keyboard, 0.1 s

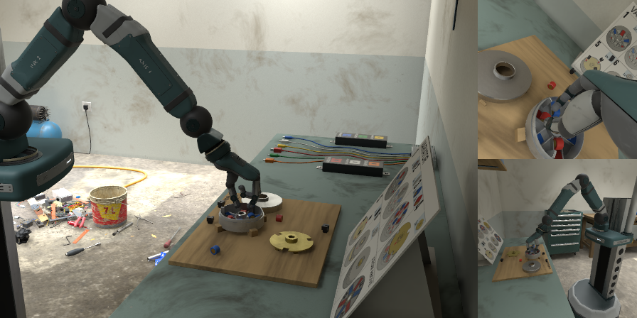R 14 501 1201, -1 100 6, 98 2 -22, 6, tips 15 32 124, 16 62 124, 7 44 72. Base. Camera 1382, 0 31 95, 100 0 0

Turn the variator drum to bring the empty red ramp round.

> a2 r6 k3 q4 l1 z25 thumb 0 -10 0 index 0 9 0 middle 0 0 1
